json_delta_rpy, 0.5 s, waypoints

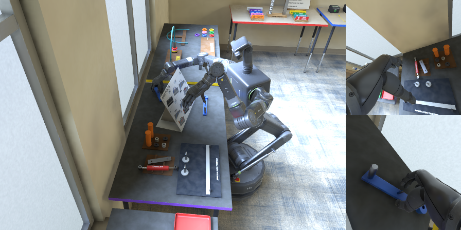R 522 -499 31, 1 0 -100, 100 -4 0, 42, tips 15 18 125, 24 75 126, 6 75 125, -10 40 66, -22 39 59. L 529 249 437, 0 0 -100, -100 0 0, 96, tips 15 12 123, 21 -106 124, 4 -106 125, -13 -107 122, -28 -104 102. Base. Camera 1021 1319 1313, -25 -73 -63, -95 33 0

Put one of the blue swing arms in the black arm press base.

{"right": {"position": {"x": -0.1, "y": 0.1, "z": -17.1}, "rotation": {"roll": -0.1, "pitch": -0.1, "yaw": 0.0}, "grip": 0.43, "thumb": {"thumb_x": -0.1, "thumb_y": 0.9, "thumb_z": 0.0}, "index": {"index_x": 0.0, "index_y": -0.9, "index_z": 0.0}, "middle": {"middle_x": 0.0, "middle_y": 0.2, "middle_z": 0.1}, "ring": {"ring_x": -0.1, "ring_y": 0.4, "ring_z": 0.0}, "little": {"little_x": 0.2, "little_y": -0.1, "little_z": -0.1}}, "left": {"position": {"x": 0.0, "y": 0.1, "z": 0.1}}, "base": {"forward": 0.1, "left": 0.0, "turn_left": 0.0}}
